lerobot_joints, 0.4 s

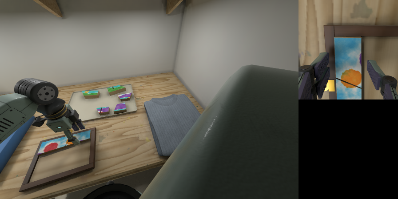R joints -61 100 76 123 73 96 -126, 610 -18 50, 0 0 -100, -87 49 0, 62. Torso joints 556. Base. Camera 212 -60 490, 49 -53 -69, -73 -68 0
{"j1.pos": -60.7, "j2.pos": 100.4, "j3.pos": 75.5, "j4.pos": 123.5, "j5.pos": 73.2, "j6.pos": 96.0, "j7.pos": -125.7, "grip.pos": 52, "t1.pos": 555.7, "forward.pos": 0.0, "left.pos": 0.0, "turn_left.pos": 0.0}

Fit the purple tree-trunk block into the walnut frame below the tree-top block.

{"j1.pos": -55.9, "j2.pos": 104.3, "j3.pos": 67.6, "j4.pos": 122.4, "j5.pos": 73.0, "j6.pos": 94.1, "j7.pos": -127.9, "grip.pos": 52, "t1.pos": 555.7, "forward.pos": 0.0, "left.pos": 0.1, "turn_left.pos": 0.0}
